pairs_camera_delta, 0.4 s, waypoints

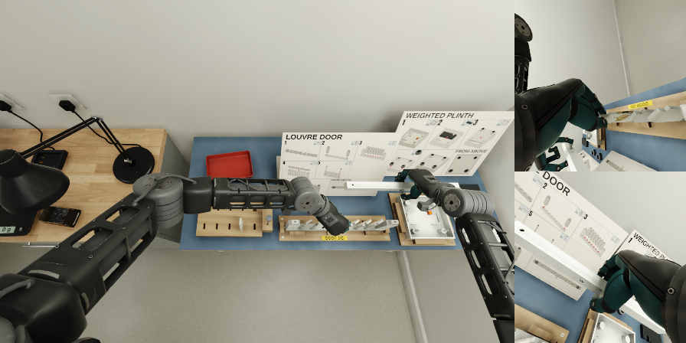R 498 58 768, 0 38 92, 0 -92 38, 39, tips 15 19 124, 24 73 125, 6 73 125, -10 43 56. L 261 159 741, 48 4 87, -53 -78 33, 3, tips 14 -38 125, 20 -55 125, 4 -56 125, -10 -40 67. Base. Head 16 67. Camera 1732, 0 -39 -92

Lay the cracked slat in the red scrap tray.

R: position x=+0 y=-1 z=+0 grip=-15 thumb thumb_x=+0 thumb_y=+12 thumb_z=-2 index index_x=-1 index_y=-6 index_z=-1 middle middle_x=+0 middle_y=-7 middle_z=-2 ring ring_x=+0 ring_y=-1 ring_z=+0 | L: position x=-1 y=-36 z=-78 rotation rx=-0.4 ry=-0.1 rz=-0.5 grip=-3 thumb thumb_x=+0 thumb_y=-5 thumb_z=-1 index index_x=+0 index_y=+3 index_z=-1 middle middle_x=+0 middle_y=+2 middle_z=-2 ring ring_x=+0 ring_y=+0 ring_z=+0 | base forward=+0 left=+0 turn_left=+0.0
